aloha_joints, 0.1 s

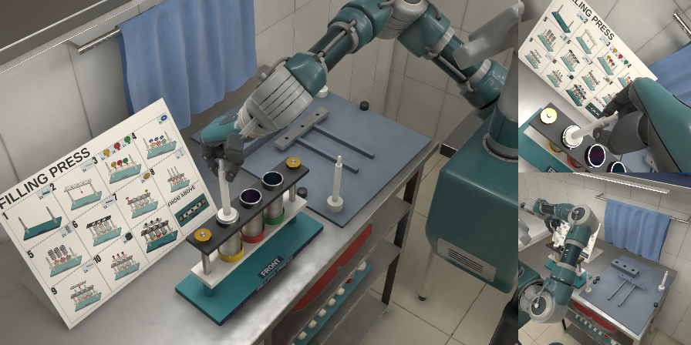R joints 124 -9 -93 87 87 -82 90, 437 260 308, 1 0 -100, 99 15 1, 2, tips 15 36 124, 16 60 125, 7 45 62, -10 43 56, -22 41 51. Torso joints 638. Base. Camera -121 808 1036, 48 -55 -68, -76 -65 -1
[2.168, -0.160, -1.622, 1.521, 1.510, -1.433, 1.564, 0.02, 0.015, 0.036, 0.124, 0.016, 0.060, 0.125, 0.007, 0.045, 0.062, -0.010, 0.043, 0.056, -0.022, 0.041, 0.051, 0.638, 0.000, 0.000, 0.000]

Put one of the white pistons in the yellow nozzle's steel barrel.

[2.105, -0.161, -1.635, 1.569, 1.440, -1.433, 1.618, 0.00, 0.016, 0.046, 0.121, 0.017, 0.050, 0.122, 0.007, 0.045, 0.062, -0.010, 0.042, 0.056, -0.021, 0.041, 0.051, 0.638, 0.000, 0.000, 0.000]
